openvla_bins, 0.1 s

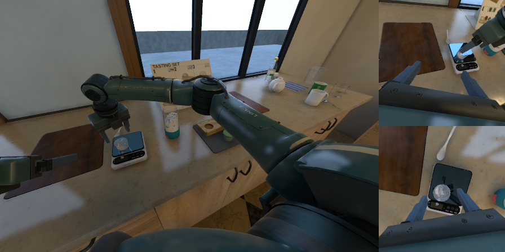R -286 32 502, -18 65 74, 65 -49 58, 72. L -383 91 351, -3 3 100, 100 -3 3, 100. Base. Camera 441, 0 -79 -62

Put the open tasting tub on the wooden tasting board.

128 133 130 128 128 128 167 128 128 128 128 128 128 231 128 128 128
